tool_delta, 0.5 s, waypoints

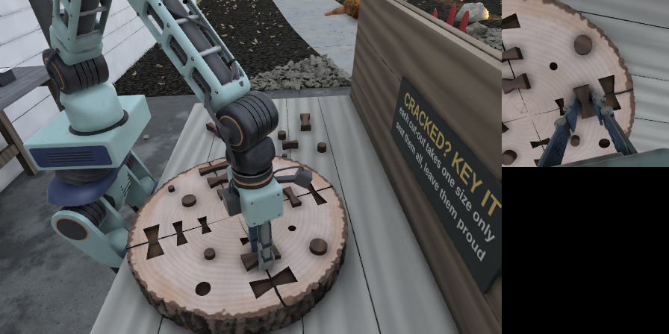R -22 488 391, 0 100 0, 37 0 -93, 33. Base. Camera 574, -5 59 80, 100 8 0

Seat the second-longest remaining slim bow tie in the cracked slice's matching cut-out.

R513459464500500498540 B500500500
